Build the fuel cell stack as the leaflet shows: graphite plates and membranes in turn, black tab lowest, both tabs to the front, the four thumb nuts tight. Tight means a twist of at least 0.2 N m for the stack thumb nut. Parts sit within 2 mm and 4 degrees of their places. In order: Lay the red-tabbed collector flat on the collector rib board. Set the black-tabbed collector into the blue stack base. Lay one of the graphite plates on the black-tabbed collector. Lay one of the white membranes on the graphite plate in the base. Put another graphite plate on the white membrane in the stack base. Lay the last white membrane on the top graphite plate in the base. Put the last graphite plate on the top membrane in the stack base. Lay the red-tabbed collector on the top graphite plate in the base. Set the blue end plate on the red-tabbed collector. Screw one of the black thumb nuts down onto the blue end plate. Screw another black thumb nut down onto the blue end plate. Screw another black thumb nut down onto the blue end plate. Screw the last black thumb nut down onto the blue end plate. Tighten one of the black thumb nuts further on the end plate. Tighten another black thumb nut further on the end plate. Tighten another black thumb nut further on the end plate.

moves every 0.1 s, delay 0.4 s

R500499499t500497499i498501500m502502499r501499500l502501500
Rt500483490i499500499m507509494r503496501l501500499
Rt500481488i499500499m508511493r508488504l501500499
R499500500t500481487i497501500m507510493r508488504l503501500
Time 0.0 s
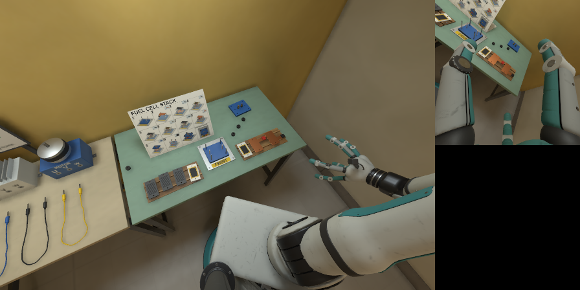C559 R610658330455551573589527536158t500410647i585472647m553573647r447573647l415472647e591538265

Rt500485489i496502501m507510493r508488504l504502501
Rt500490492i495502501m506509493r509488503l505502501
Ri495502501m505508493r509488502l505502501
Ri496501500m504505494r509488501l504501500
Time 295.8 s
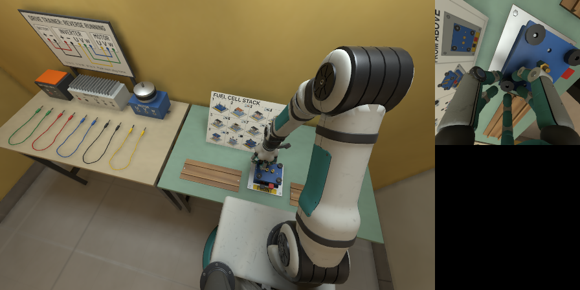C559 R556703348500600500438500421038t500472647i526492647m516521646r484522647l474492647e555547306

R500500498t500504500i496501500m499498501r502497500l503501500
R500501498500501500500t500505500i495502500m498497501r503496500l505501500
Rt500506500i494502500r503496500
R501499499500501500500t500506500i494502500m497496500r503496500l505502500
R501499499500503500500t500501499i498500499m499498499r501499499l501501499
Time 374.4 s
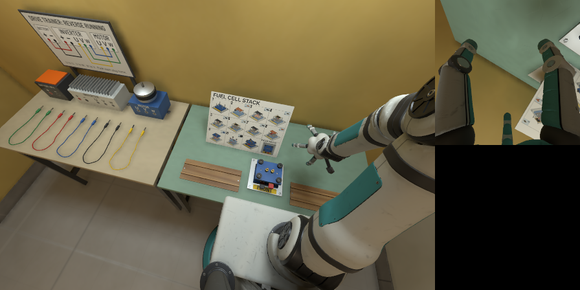C559 R615673353532578554425486565158t500410647i585472647m553573647r447573647l414472647e571534279

R532485487511514499500
R523489489508510499500
R514493493505506499500
R507496496503503500500
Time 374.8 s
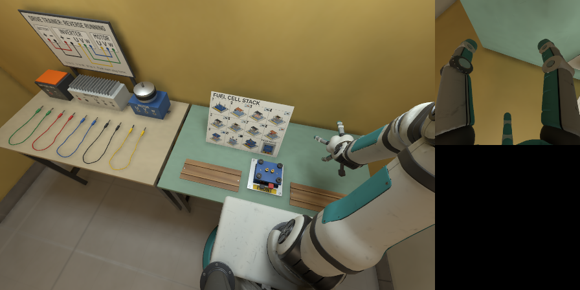C559 R635665350547566559446469578158t500410647i585472647m553573647r447573647l414472647e575534276

hold
hold
hold
hold
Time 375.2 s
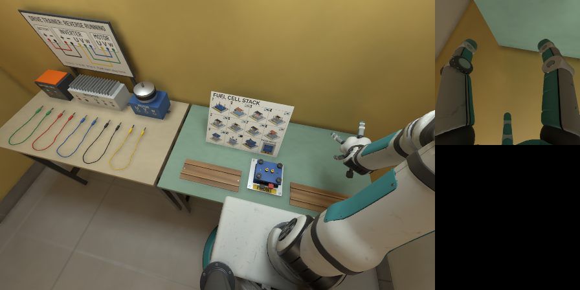C559 R646660346557558558458460581158t500410647i585472647m553573647r447573647l414472647e577535275

hold
R499500500
hold
hold
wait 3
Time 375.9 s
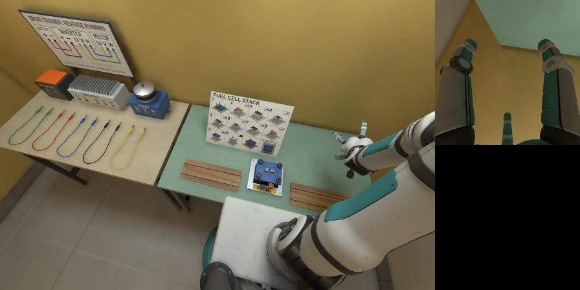C559 R647660346557557559459458581158t500410647i585472647m553573647r447573647l414472647e577535275

hold
hold
hold
hold
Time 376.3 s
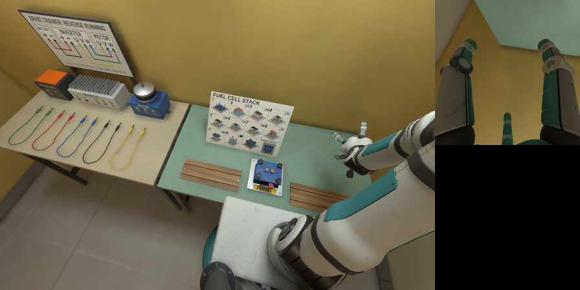C559 R647660346557557559459459581158t500410647i585472647m553573647r447573647l414472647e577535275

hold
hold
hold
hold
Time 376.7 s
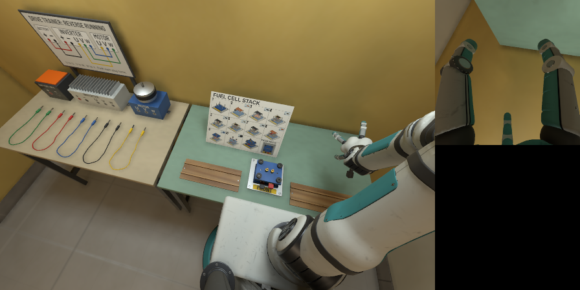C559 R647660346557557559459459581158t500410647i585472647m553573647r447573647l414472647e577535275

done
